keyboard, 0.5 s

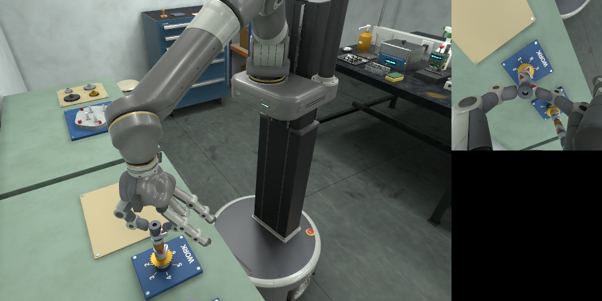R -165 548 468, 0 100 0, 99 0 -11, 31, tips 0 -29 158, 30 123 158, 0 26 160, -30 120 162. Base. Camera 1551, -1 58 82, 100 1 0

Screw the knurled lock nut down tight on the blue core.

> x9 thumb 0 1 0 middle 0 -3 0
